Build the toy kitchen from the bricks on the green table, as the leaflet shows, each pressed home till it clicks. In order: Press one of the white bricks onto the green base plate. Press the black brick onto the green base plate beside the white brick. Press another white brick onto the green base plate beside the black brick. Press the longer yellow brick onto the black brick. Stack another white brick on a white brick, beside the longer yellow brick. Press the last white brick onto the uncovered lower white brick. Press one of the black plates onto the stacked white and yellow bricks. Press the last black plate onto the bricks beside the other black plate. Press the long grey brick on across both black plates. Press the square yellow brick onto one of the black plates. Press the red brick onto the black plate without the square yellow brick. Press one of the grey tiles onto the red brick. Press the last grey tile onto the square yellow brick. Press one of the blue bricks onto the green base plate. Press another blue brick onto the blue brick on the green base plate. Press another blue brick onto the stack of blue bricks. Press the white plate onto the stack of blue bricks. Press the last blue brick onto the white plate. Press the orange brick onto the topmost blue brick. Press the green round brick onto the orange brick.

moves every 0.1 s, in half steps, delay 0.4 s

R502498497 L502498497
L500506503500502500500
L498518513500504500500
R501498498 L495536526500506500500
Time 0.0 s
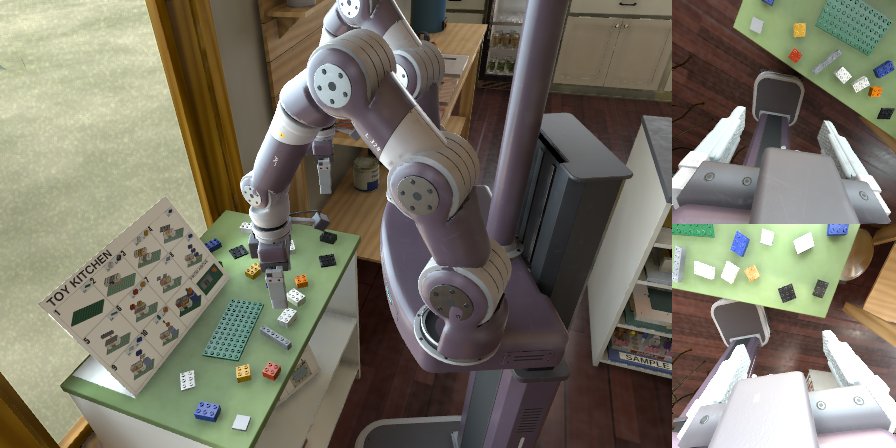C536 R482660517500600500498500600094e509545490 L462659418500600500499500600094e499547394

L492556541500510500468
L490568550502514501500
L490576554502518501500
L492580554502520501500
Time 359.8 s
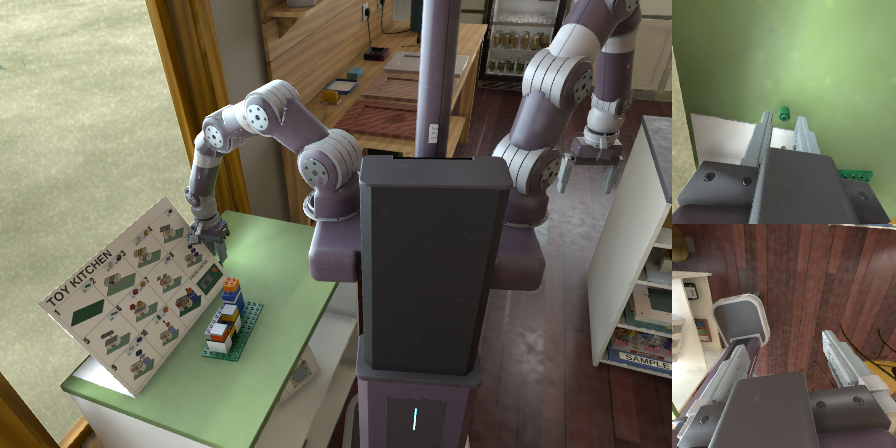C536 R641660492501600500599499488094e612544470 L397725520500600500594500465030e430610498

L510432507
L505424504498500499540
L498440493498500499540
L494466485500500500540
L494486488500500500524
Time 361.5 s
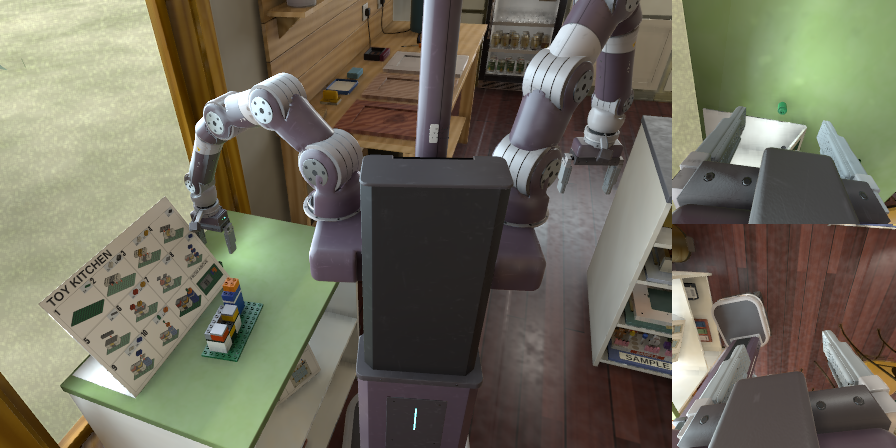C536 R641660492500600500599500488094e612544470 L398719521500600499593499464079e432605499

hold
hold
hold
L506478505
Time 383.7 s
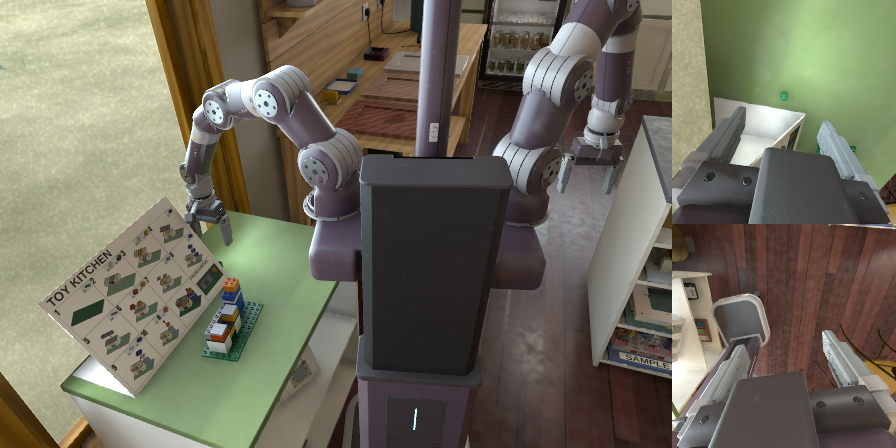C536 R641660492501600500599499488094e612544471 L397708520499600500593500464094e434595496

L507512508
L512530514501500498500
L507556510
L499572502500500500460
L494564491500500500460
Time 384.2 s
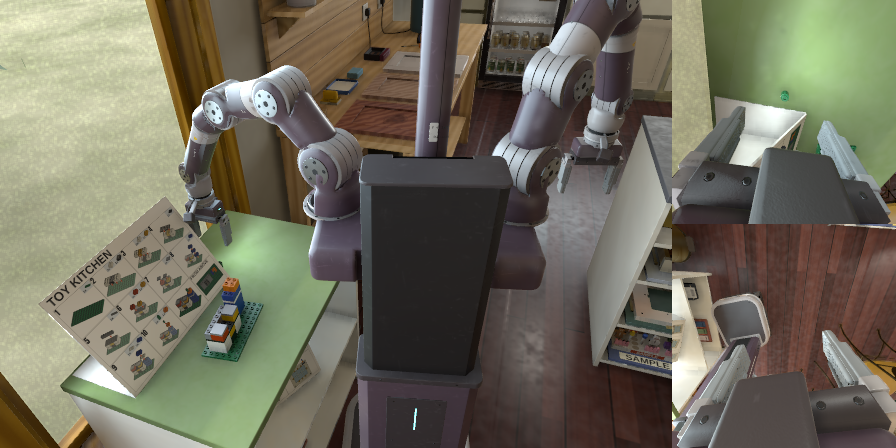C536 R641660492501600500599500488094e612544471 L397708520500600500593500464094e434596497

L495542484502500501460
L497520488502500501469
hold
hold
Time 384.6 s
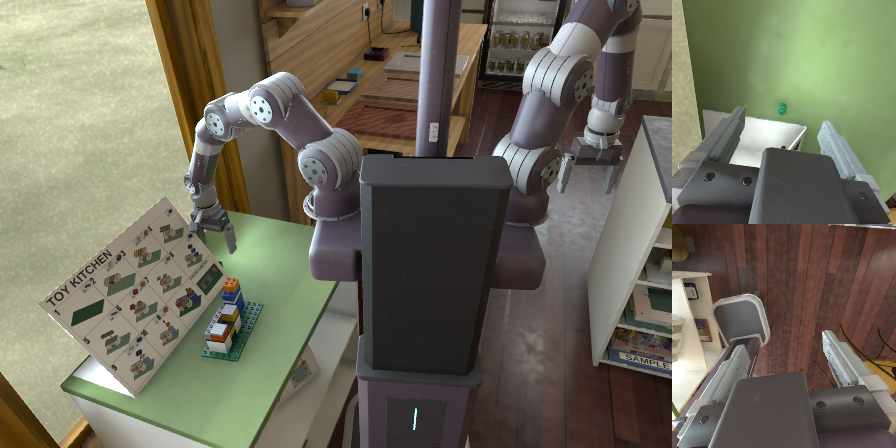C536 R641660492500600500599500488094e612544471 L398721521501600499593499464076e431608498

L501498498
hold
hold
L505476506
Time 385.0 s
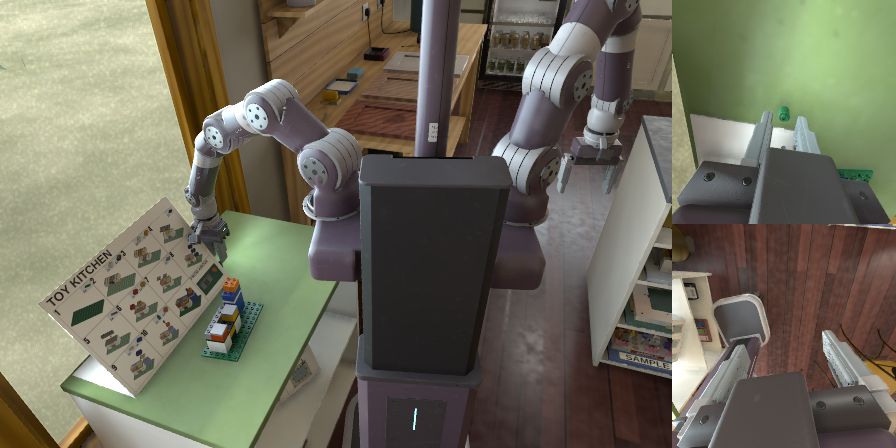C536 R641660492501600500599500488094e612544471 L397725519501600500593499464030e430611498

L509454512499500502500
L508432509
L504422501500500500540
L496438492501500498540
L491464486501500498540
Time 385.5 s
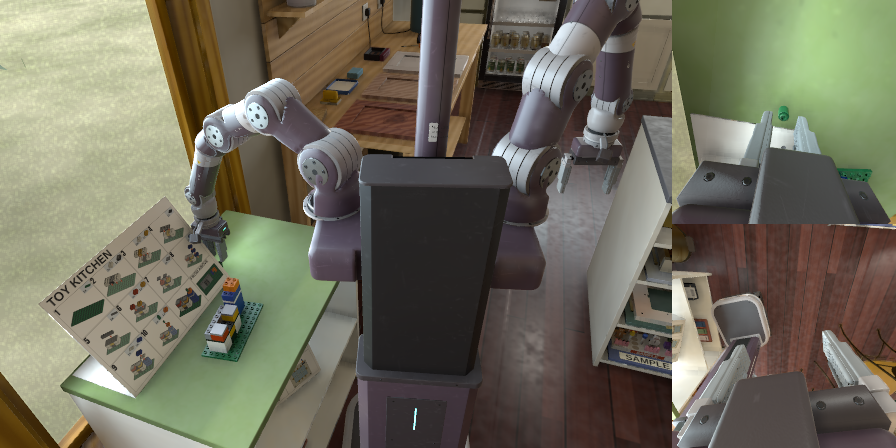C536 R641660492501600500599499488094e612544471 L398722521500600500593500464030e432606498

L494486488498500499525
L498496496498500499500
hold
L501498498
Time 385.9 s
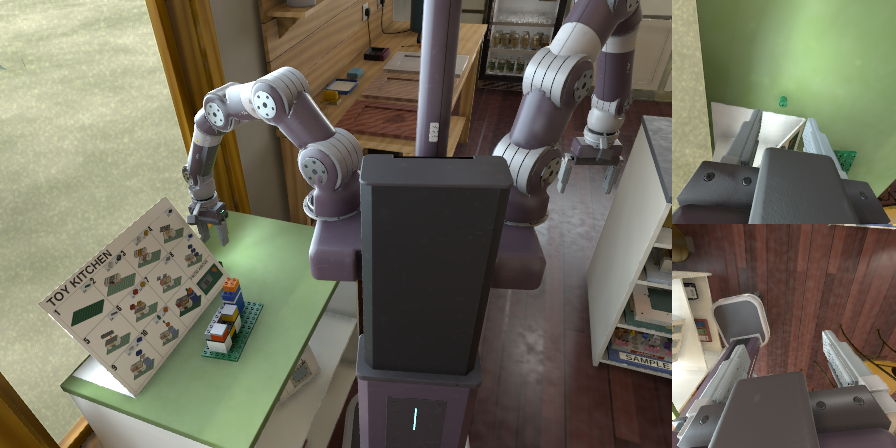C536 R641660492500600500599500488094e612544471 L398709520500600500593500464071e433596496

hold
hold
hold
L507512508
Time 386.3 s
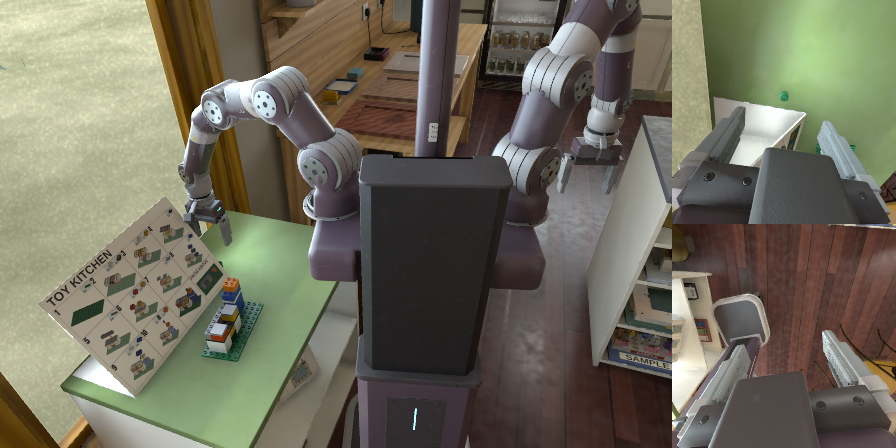C536 R641660492501600500599499488094e612544471 L397708520500600500593499464094e433595496

L512528514
L506554509502500501500
L497572500502500501460
L493564490500500500460
L494544485502500501460
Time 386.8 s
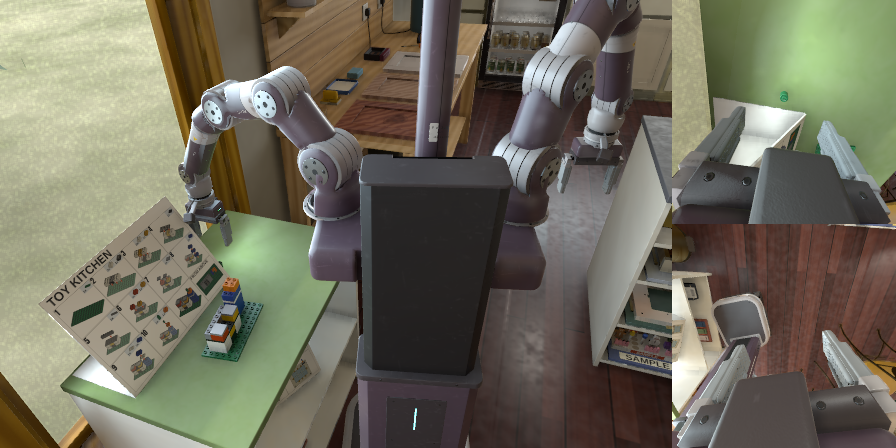C536 R641660492501600500599500488094e612544471 L398709520500600500593499464094e433596497

L497522488502500501476
hold
hold
hold
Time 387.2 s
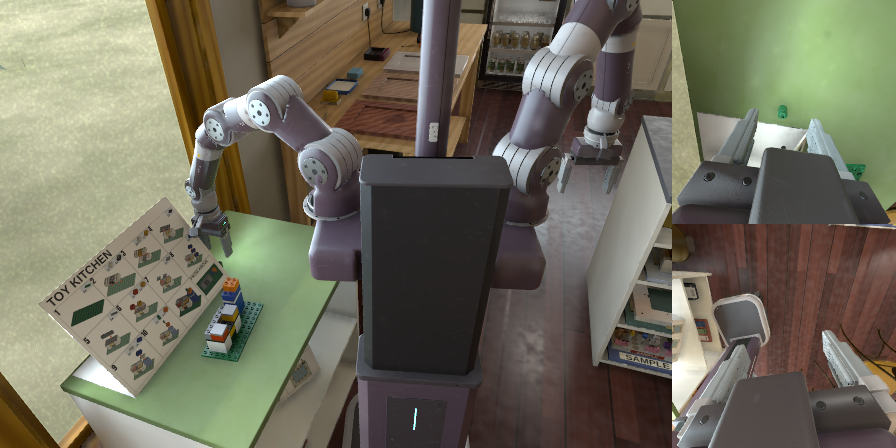C536 R641660492501600500599500488094e612544471 L398723520501600499593499464053e431610498

hold
hold
L506478505
L513454510
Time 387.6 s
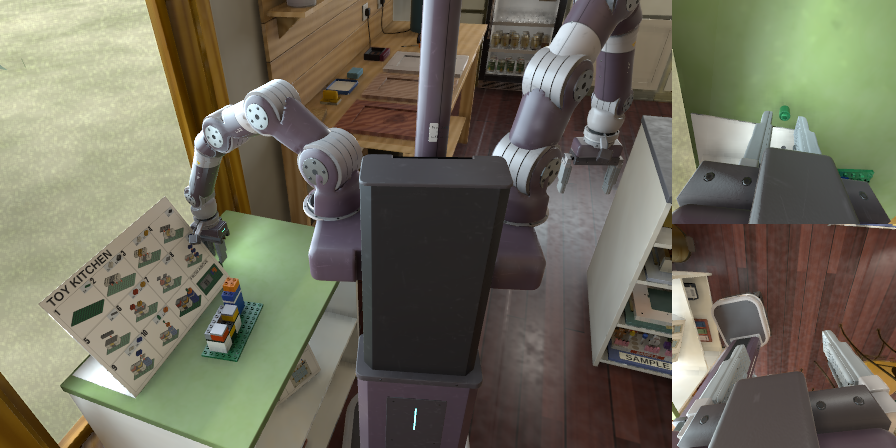C536 R641660492500600500599500488094e612544471 L397725519500600500593500464030e430610498

L513432510
L506422505500500500540
L498440493500500500540
L488464486500500500540
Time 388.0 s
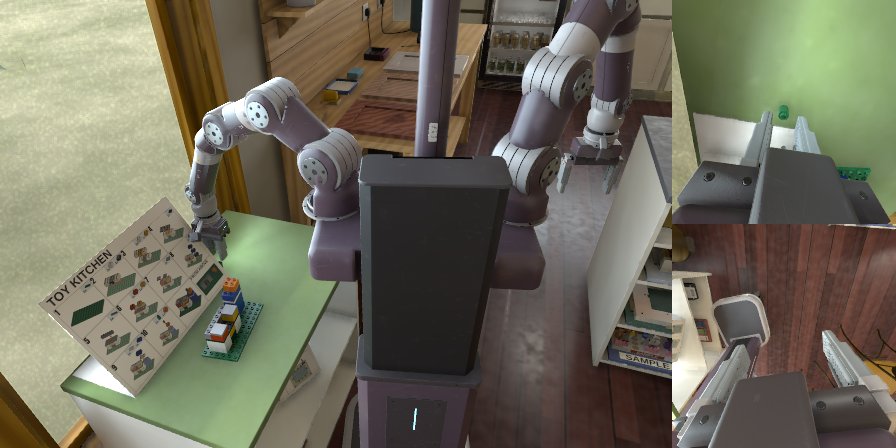C536 R641660492501600500599499488094e612544471 L398721521500600500593500464030e432606498

L488484489498500499524
hold
hold
hold
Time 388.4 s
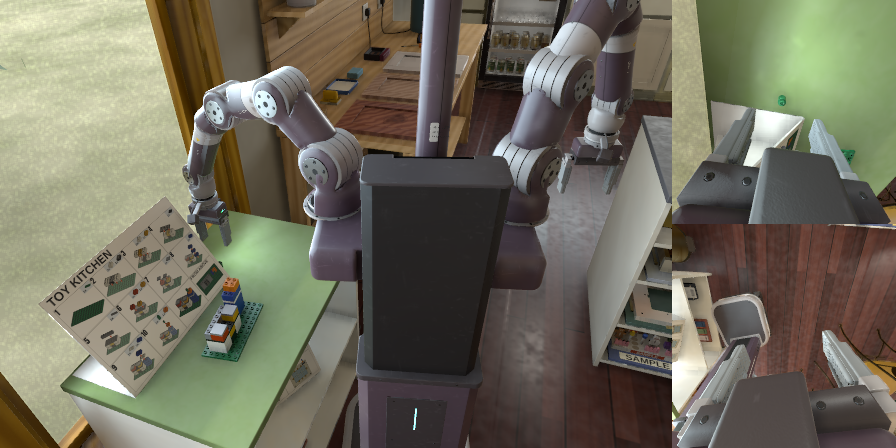C536 R641660492500600500599500488094e612544471 L398708520499600500593501464082e433595496

hold
hold
L507512508
L511528516
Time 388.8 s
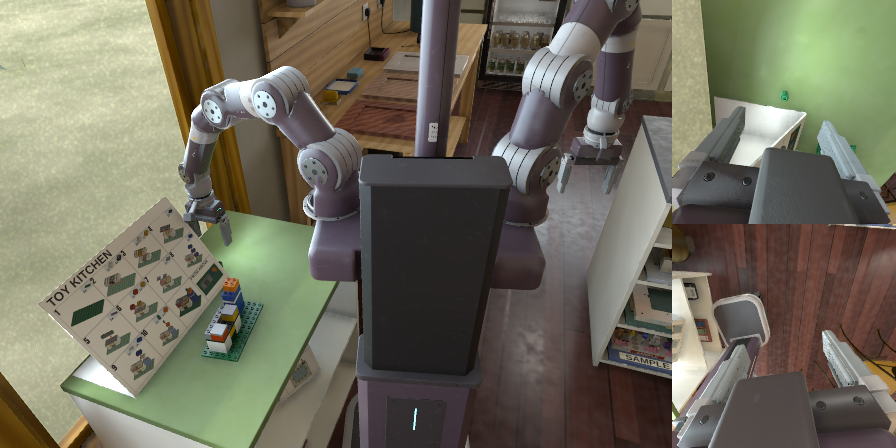C536 R641660492501600500599499488094e612544471 L397708520500600500593500464094e433595496

L507554510
L500572500502500501460
L496564489503500500460
L492544484502500501460
L494522488500500500476
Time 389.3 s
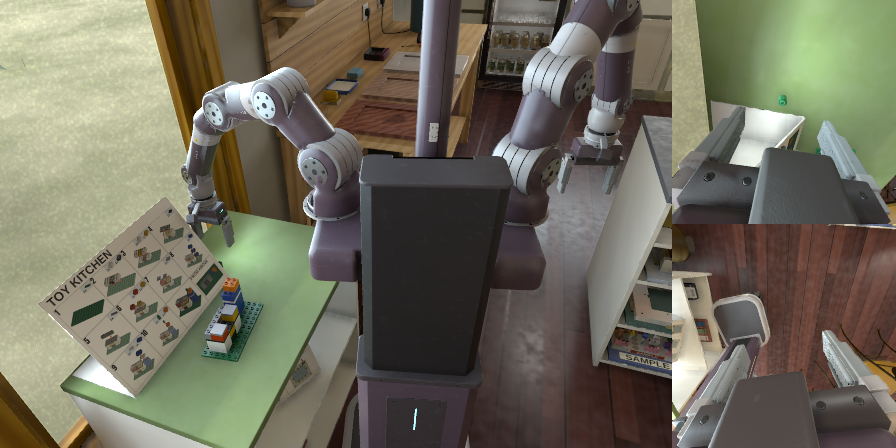C536 R641660492500600500599500488094e612544471 L399712522500600499593500464094e433601498

L499504494
hold
hold
hold
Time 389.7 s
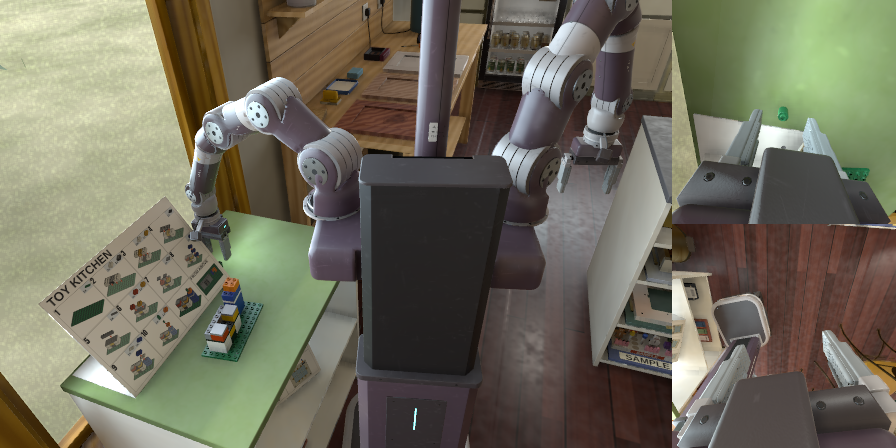C536 R641660492501600500599499488094e612544471 L398725520500600500593499464033e430610498

hold
L505478504
L510454507500500503500
Re498500499 L508432506e520446497
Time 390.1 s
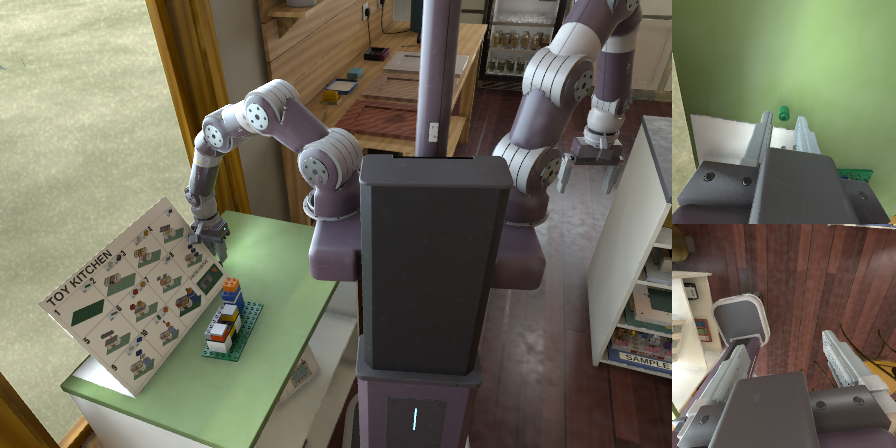C536 R641660492501600500599500488094e612544471 L397725520501600500593499464030e430610498

L506424502500500500540
L499440494500500497540
L491464488500500497540
L492484491501500498524
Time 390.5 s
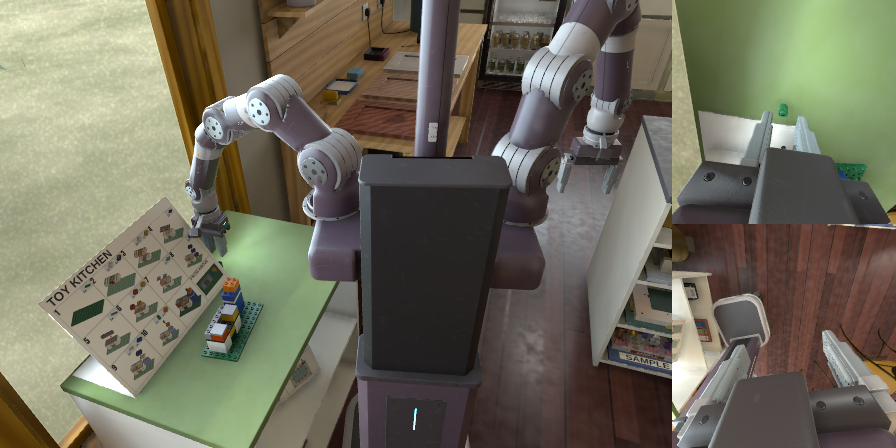C536 R641660492501600500599499488094e612544471 L398716521499600500593501464030e433602498

L496494495500500500500
hold
hold
hold
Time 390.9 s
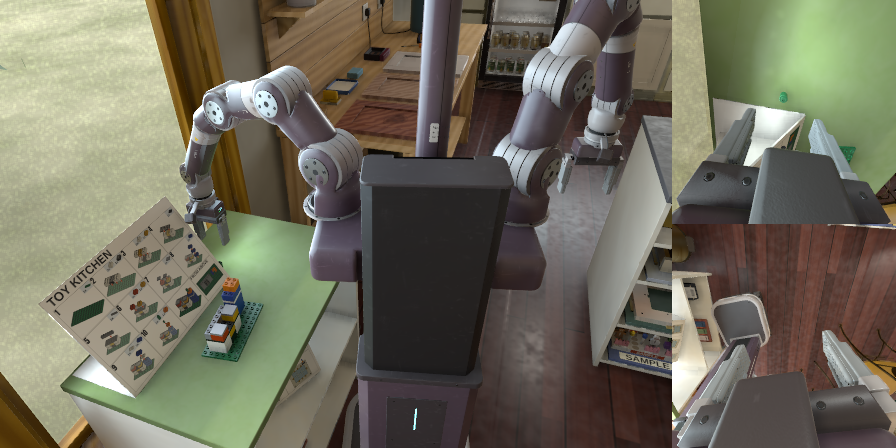C536 R641660492501600500599499488094e612544471 L397708520500600501593500464094e434596496

hold
L507512508
L511530516
L507556510
L500574500500500500460
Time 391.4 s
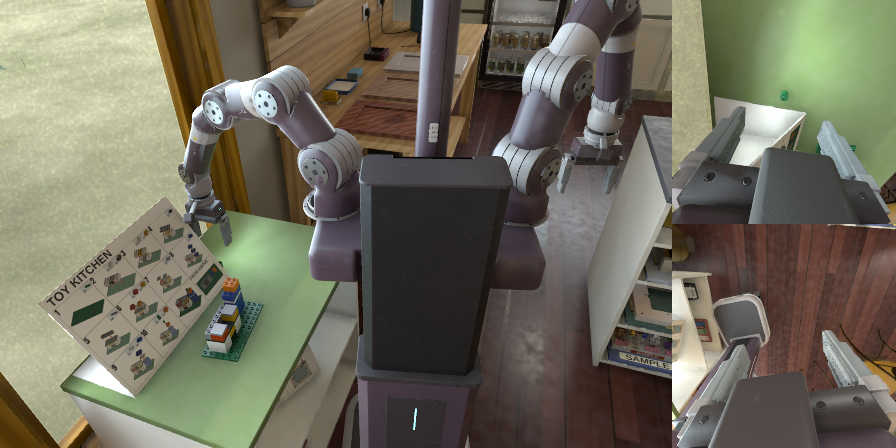C536 R641660492501600500599499488094e612544471 L397708519500600500593500464094e434595496

L494564491500500500460
L492542484500500500460
L495520486502500501476
hold
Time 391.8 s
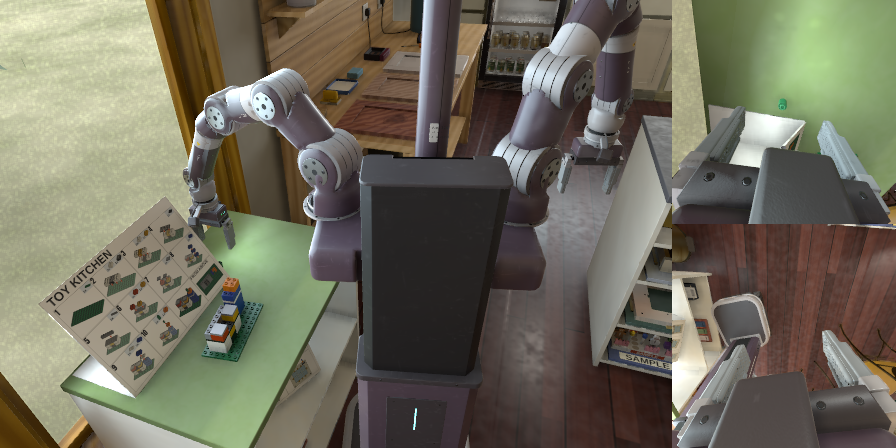C536 R641660492500600500599500488094e612544471 L399715522500600500593500464094e433601498

hold
hold
hold
hold
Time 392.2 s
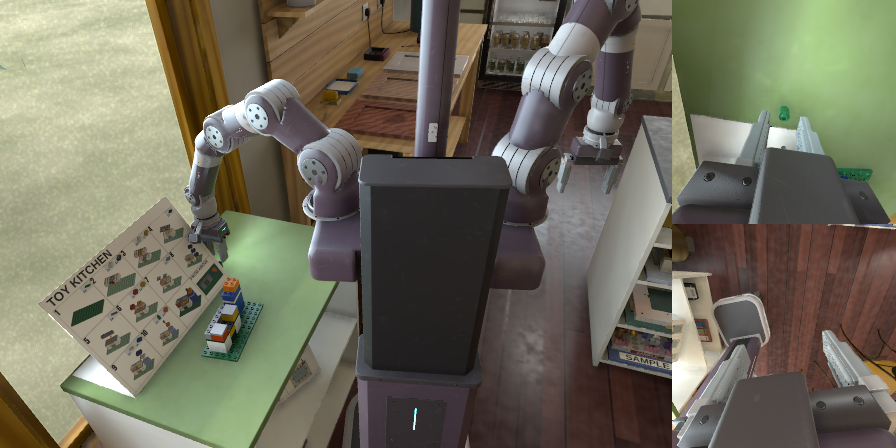C536 R641660492501600500599499488094e612544471 L397725519500600500593499464030e431611497

L505478504
L508454509
L510432507
L508424503498500499540
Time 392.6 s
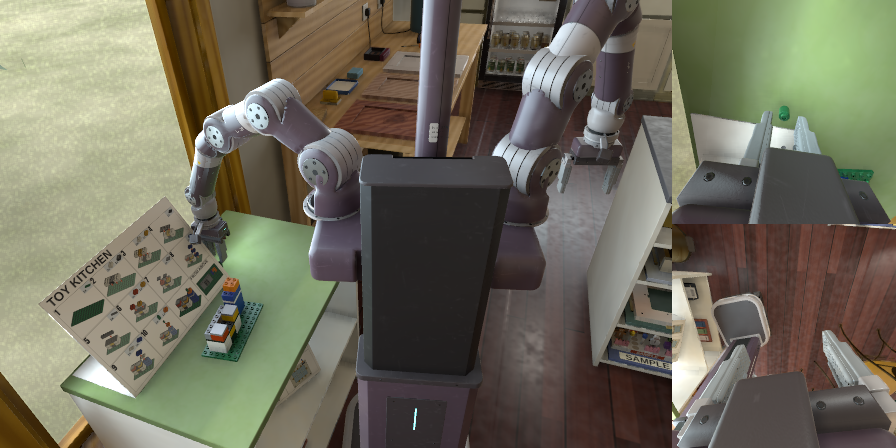C536 R641660492501600500599499488094e612544471 L397725519500600500593500464030e431611497

L499440494500500500540
L492464487500500500540
L493484490500500497524
hold
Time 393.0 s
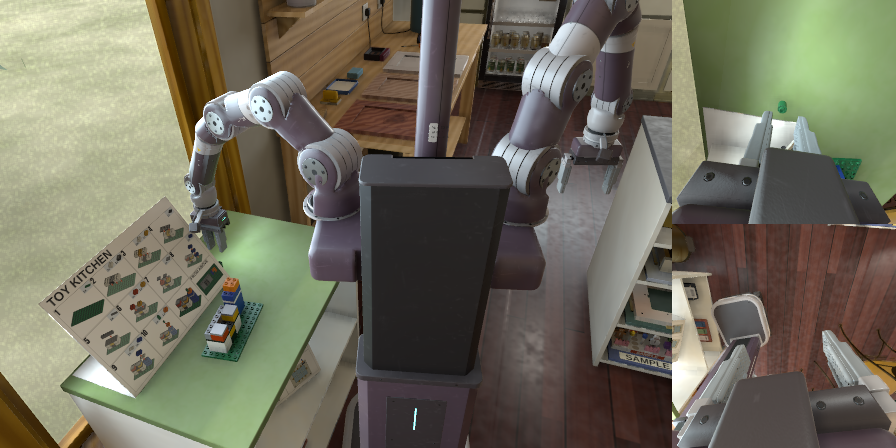C536 R641660492501600500599499488094e612544471 L399712521500600500593500464045e433599497

L498498499500500500500
hold
L503500500
L508510506
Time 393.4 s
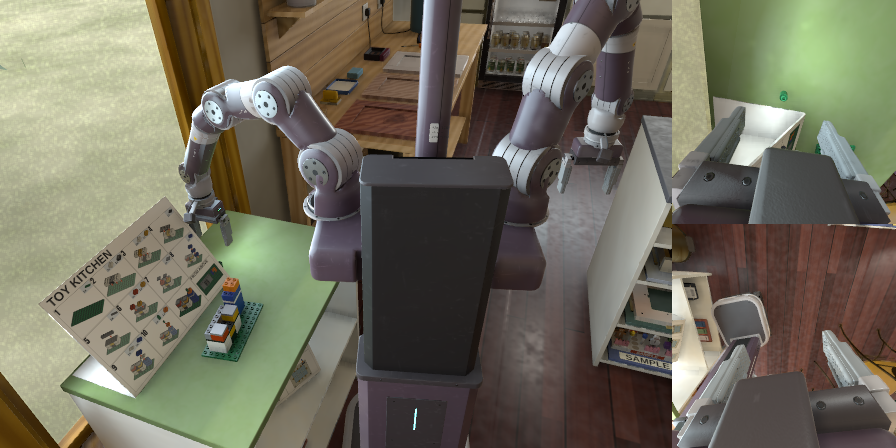C536 R641660492501600500599499488094e612544471 L397708519501600500593499464094e433596496

L512526511
L504552505
L494572498499500502460
L492566491500500503460
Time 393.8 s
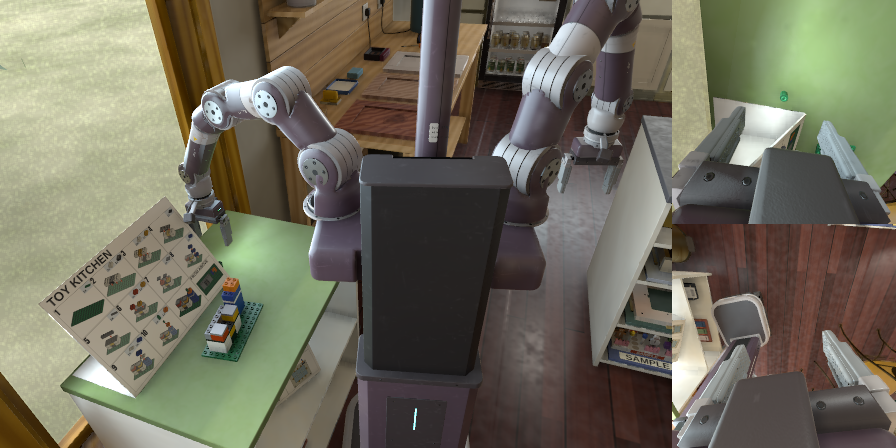C536 R641660492501600500599500488094e612544471 L398709520500600500593500464094e433596496

L494546488502500501460
L496522492502500501475
L501506496
hold
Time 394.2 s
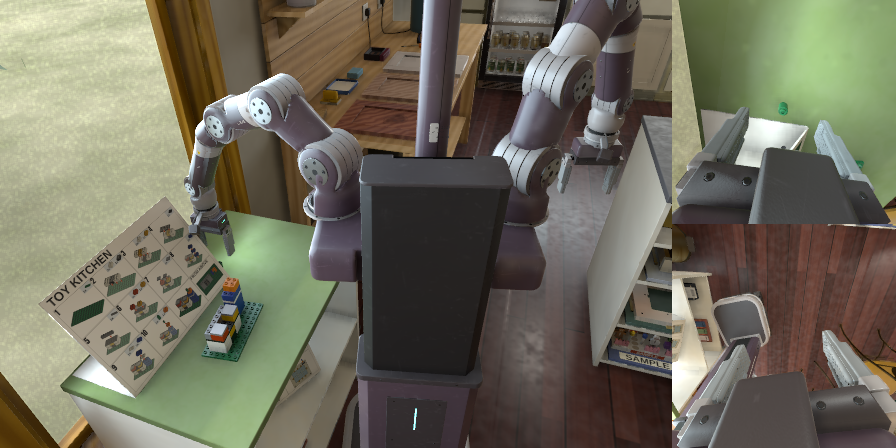C536 R641660492500600500599500488094e612544471 L398722520500600499593500464055e431608498

hold
hold
hold
L508478503
